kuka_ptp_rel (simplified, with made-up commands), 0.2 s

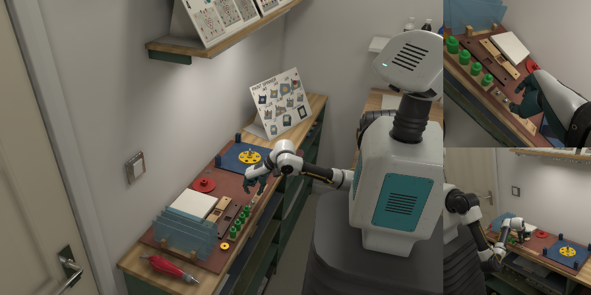R joints -12 25 125 19 -74 11, 383 -299 78, 0 0 -100, 100 7 0, 13, tips 15 27 124, 15 67 125, 7 44 74, -10 40 66, -21 39 60. Torso joints 443. Base. Camera 192 762 970, 24 -81 -54, -96 -28 -1

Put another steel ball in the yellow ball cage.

PTP_REL {A1 -0.28, A2 -1.49, A3 -1.21, A4 -0.94, A5 1.14, A6 -1.24}
GRIP(12.9)
